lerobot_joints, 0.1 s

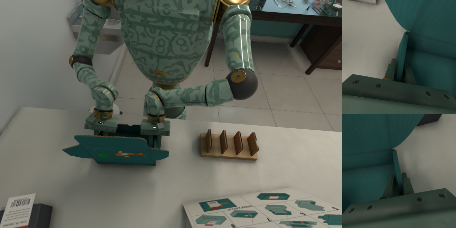R joints 33 26 -48 107 35 -97 66, 526 -152 39, 63 -4 -77, 18 -96 20, 19. L joints 85 15 -118 103 61 -92 146, 486 63 26, 59 10 -80, 18 -98 1, 19. Torso joints 346. Base. Camera 759 158 682, -57 -8 -82, -21 98 5
{"right_j1.pos": 33.0, "right_j2.pos": 25.8, "right_j3.pos": -48.4, "right_j4.pos": 106.8, "right_j5.pos": 34.8, "right_j6.pos": -97.1, "right_j7.pos": 65.8, "right_grip.pos": 17, "left_j1.pos": 84.8, "left_j2.pos": 15.0, "left_j3.pos": -117.7, "left_j4.pos": 102.5, "left_j5.pos": 61.4, "left_j6.pos": -91.8, "left_j7.pos": 145.7, "left_grip.pos": 17, "t1.pos": 345.9, "forward.pos": 0.0, "left.pos": 0.0, "turn_left.pos": 0.0}

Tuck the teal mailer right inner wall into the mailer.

{"right_j1.pos": 32.8, "right_j2.pos": 25.8, "right_j3.pos": -48.5, "right_j4.pos": 106.4, "right_j5.pos": 34.7, "right_j6.pos": -96.0, "right_j7.pos": 65.7, "right_grip.pos": 9, "left_j1.pos": 83.8, "left_j2.pos": 14.5, "left_j3.pos": -118.5, "left_j4.pos": 101.9, "left_j5.pos": 59.6, "left_j6.pos": -92.5, "left_j7.pos": 147.2, "left_grip.pos": 17, "t1.pos": 345.1, "forward.pos": -0.1, "left.pos": 0.1, "turn_left.pos": 0.0}
